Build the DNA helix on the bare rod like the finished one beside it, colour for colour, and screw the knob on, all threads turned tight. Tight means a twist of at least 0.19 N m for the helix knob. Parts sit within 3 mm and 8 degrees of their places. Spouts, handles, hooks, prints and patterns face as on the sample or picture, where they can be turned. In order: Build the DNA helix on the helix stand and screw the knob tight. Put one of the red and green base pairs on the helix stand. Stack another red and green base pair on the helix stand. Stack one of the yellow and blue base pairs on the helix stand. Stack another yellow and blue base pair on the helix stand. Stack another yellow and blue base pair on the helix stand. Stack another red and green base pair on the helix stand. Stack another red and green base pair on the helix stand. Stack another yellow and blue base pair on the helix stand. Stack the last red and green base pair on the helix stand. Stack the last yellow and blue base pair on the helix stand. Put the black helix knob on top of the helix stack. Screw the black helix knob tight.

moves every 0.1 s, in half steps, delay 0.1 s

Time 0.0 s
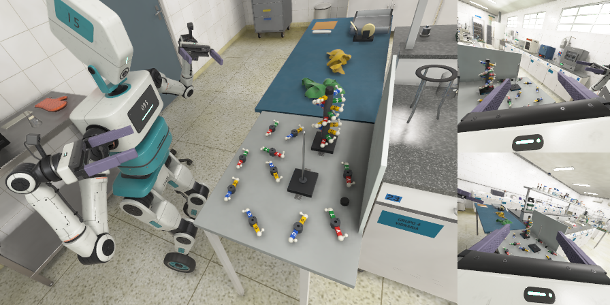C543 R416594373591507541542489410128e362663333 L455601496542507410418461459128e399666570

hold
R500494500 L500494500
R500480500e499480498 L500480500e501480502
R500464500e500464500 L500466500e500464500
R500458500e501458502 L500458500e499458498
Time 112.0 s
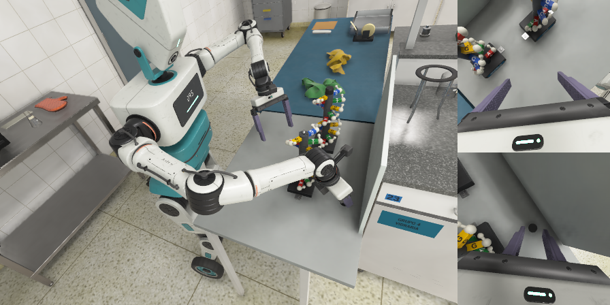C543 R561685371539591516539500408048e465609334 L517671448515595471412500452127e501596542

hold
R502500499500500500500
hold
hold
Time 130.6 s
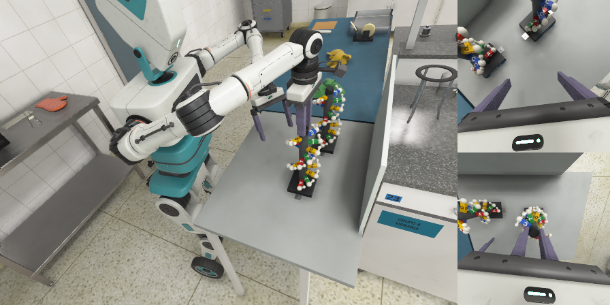C543 R533629398500600500436500423027e470572359 L517671448515595471412500452127e501596542

R500500500500606500500
R500500500500606500500
R500500500500606500500
R501500502500606500500
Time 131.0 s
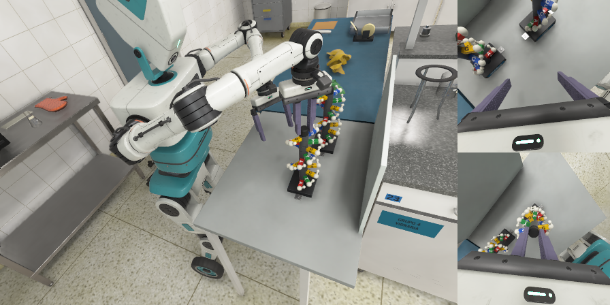C543 R533630398500600500400500493027e469570360 L517671448515595471412500452127e501596542

R501500502500592500500
R500500500500572500500
R500500500500544500500e494488505
hold
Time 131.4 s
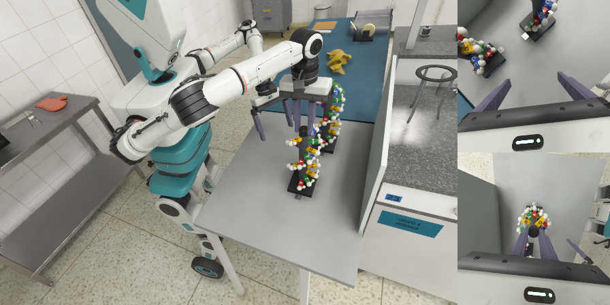C543 R533630398500600500415500553027e468567361 L517671448515595471412500452127e501596542

hold
R500500500500500500512
hold
hold
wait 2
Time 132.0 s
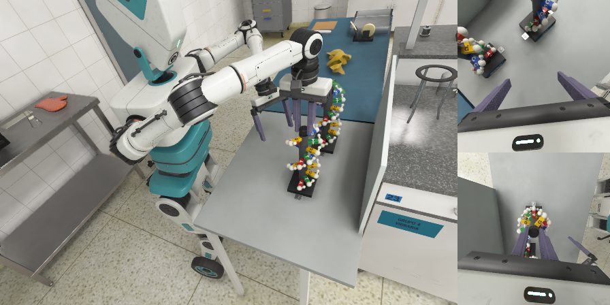C543 R533630398500600500417500556035e467566362 L517671448515595471412500452127e501596542

hold
R500500500500498500500
R500500500500478500500
R500500500500452500500
R500500500500426500500
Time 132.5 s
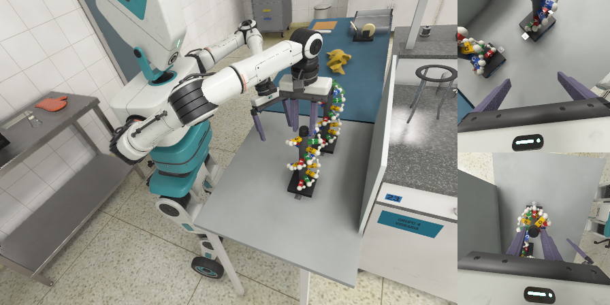C543 R533630398500600500411500545039e467567361 L517671448515595471412500452127e501596542

R500500500500406500500
R502500499500396500500
R500500500500394500500
R500500500500394500500
